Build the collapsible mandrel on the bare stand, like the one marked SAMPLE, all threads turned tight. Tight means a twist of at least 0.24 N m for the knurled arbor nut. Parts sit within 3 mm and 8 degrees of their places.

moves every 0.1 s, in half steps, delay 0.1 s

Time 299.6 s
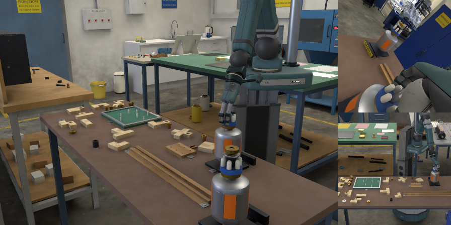C517 R553594533496600501450499413055t514509624i521580625m504579625e590465594

Rt501497500i500507500m500507500
Rt501500500i500504500
hold
R500488500
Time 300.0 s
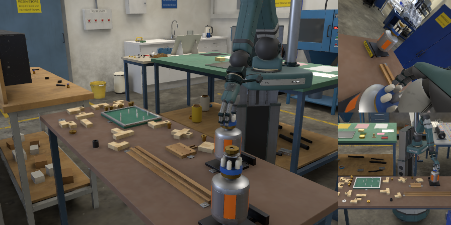C517 R553594533496600502450499413068t515504624i521587625m504588625e590465594

R500470500t500501500
R500450503
R502434501
R500432500
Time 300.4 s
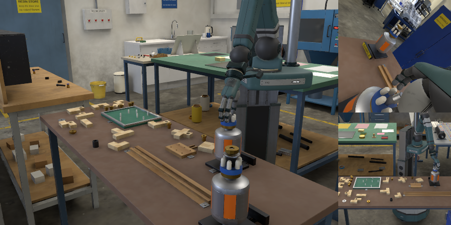C517 R553589533496600501450499413067t515506624i521588625m504588625e593462599

R500438500
R500454500
R500468500
R500484500
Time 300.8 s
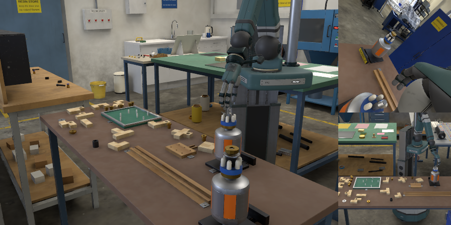C517 R554576533496600501450499413067t515506624i521588625m504588625e599458608

hold
hold
hold
R500500500t500498500i499503500m500495499
Rt500493501i497509501m500478490
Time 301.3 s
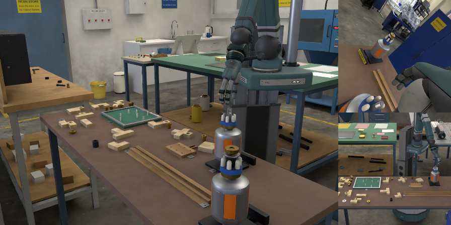C517 R554574533496600502450499413067t515506624i521588625m504587625e600457609

Rt500487500i496511500m501463472
Rt500485499i495514498m502464459
Rt500489498i498509498m500479462
Ri497506498
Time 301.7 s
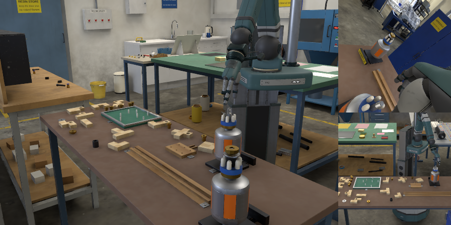C517 R554574533496600502450499413069t515491624i517603625m505547591e600457609

Rm501499491
Rm501500496
hold
B500500506
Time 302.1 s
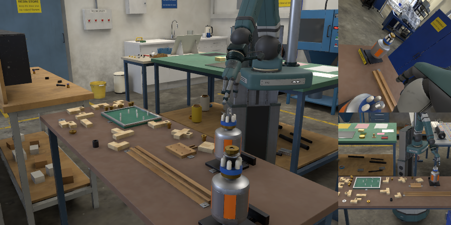C517 R554574533496600502450499413071t515488623i515604624m506544575e600457609

B500500518
B500500532
B500500544
R501500498500498500500 B500500554
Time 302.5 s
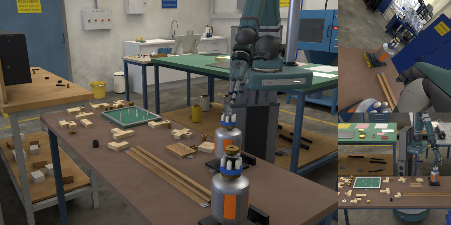C517 R561574529496600501456499410071t515488623i515604624m506544574e602457609

B499500563
B499500569
R502498501 B499500575
B500500578
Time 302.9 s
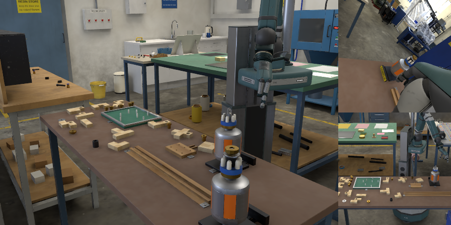C517 R584574521495600501474499403071t515488623i515604624m506544574e608457607

B499500578
B499500575
B499500571
B499500565
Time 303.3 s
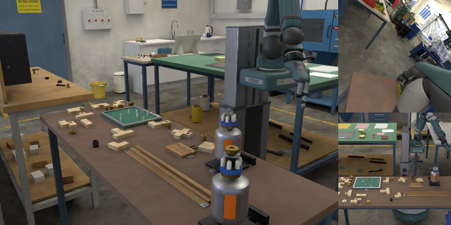C517 R613573518495600499497499400071t515488623i515604624m506544574e617457608

B499500556
B499500547
R497500500 B499500535
R498500499500500500500 B499500523
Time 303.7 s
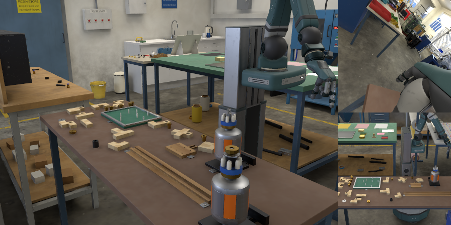C517 R633573520496600499513499401071t515488623i515604624m506544574e623457609

B499500510
R498500499 B496500502
B489501499
R499500502 B480500501
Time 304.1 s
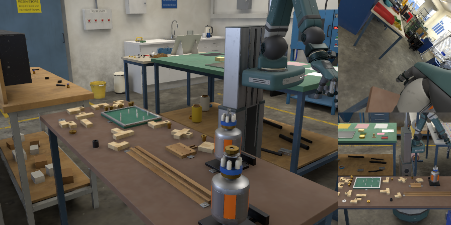C517 R635574521495600499515499401071t515488623i515604624m506544574e624457610

B471500505
B464500507
B457500506
B450499507
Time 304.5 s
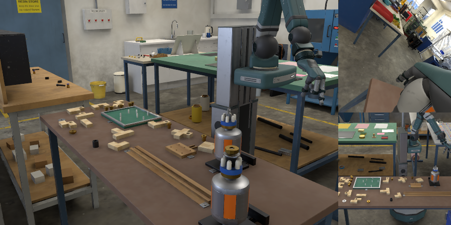C517 R625574530495600499514499401071t515488623i515604624m506544574e616457618

B444499507
B439499505
B435499504
B431499504
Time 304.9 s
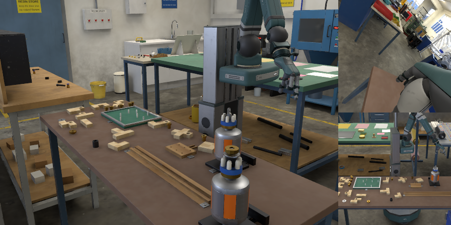C517 R609574549495600499515499401071t515488623i515604624m506544574e600457635

B430498503
B428498502
B428499500
B429499498
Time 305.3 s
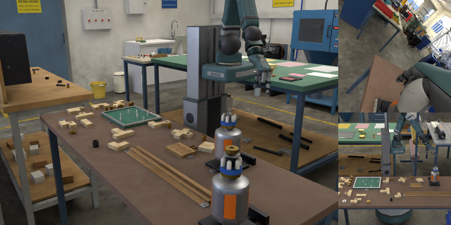C517 R589574571495600499516499401071t515488623i515604624m506544574e580457657

B432499499
B435499499
B439499498
B445499498
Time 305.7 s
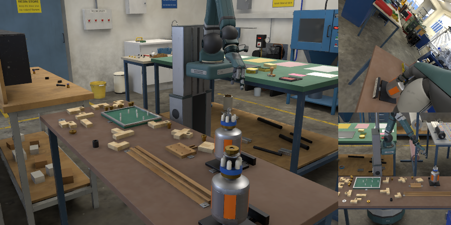C517 R569574592495600499516499401071t515488623i515604624m506544574e560457679

B451499497
B457499497
B465499497
B473499498
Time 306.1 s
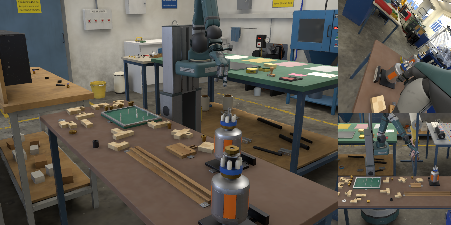C517 R555574607496600498515499401071t515488623i515604624m506544574e545457695

B481500498
B489500498
B496499497
B500499488
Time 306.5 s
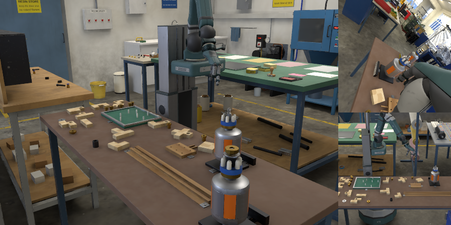C517 R549573612496600498515499401071t515488623i515604624m506544574e539457701

B501499472
R497500500 B500499455
B500499442
R497500500 B500499434
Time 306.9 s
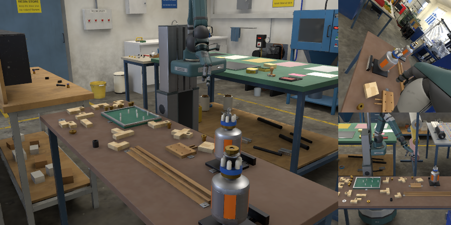C517 R537574610495600499505499400071t515488623i515604624m506544574e536457700

B500499431
B500499432
B500499438
B499499448
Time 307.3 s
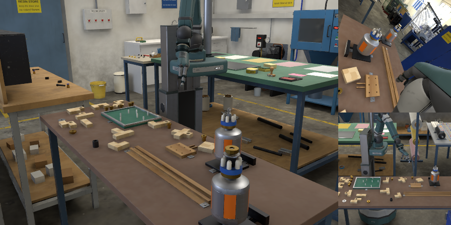C517 R511574611495600500484499401071t515488623i515604624m506544574e529457699

B499499462
B499499478
R500500500
R503500500
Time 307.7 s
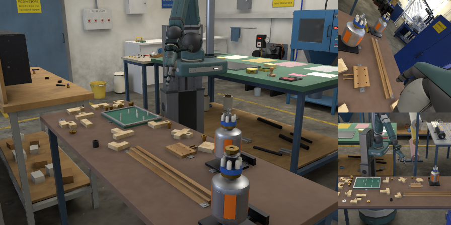C517 R499574613495600501475499403071t515488623i515604624m506544574e524457699

hold
hold
hold
B500500500
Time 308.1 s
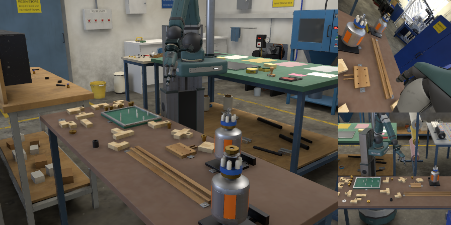C517 R500574613495600501475499403071t515488623i515604624m506544574e524457699

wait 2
R482510494500504500500t500515501i500489501
R460520487500508500500t500516500i500487501
R436534479500514500500t500514498i500487499
R417544475500516500500t500510493i500489490
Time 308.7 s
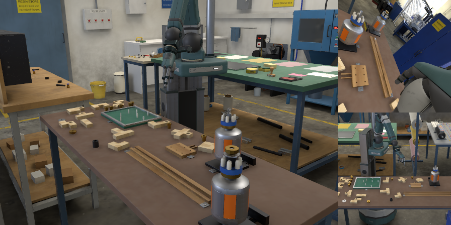C517 R496576612495600501472499404055t515499624i515595626m506544574e522458696

R407548473500518500500t501512485i501487482
R402548472498518499500t501510486i501490485
R401550473498518499500t501511489i501491491
R399550472500518500500t500505495i500496497
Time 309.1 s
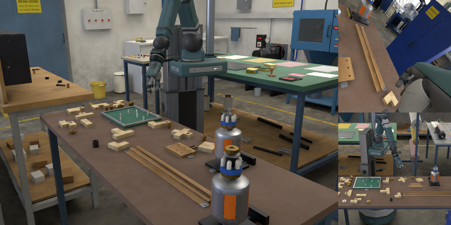C517 R478586606496600502460500408031t516514611i516578610m506544574e513465683

R399550472500516500500t500504498i500496500
R399550472497514500500t500504499i500498500m500500499
R401550473497514500500t501507499i501495499m500500497
R402550472497514500500t500501500i500500501m500499500
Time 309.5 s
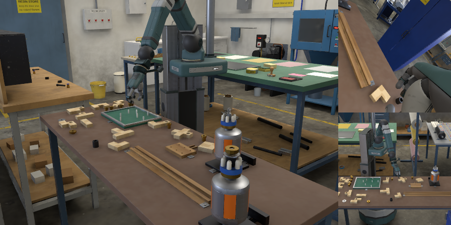C517 R457596600498600502450500414023t516521606i517573607m506544574e500476673

R402552472497512500500t500499500i500498500
R404556473500512500500t500497501i500502501m500500502
R405558474500512500500
R408560474497510500500t500499500i500502500
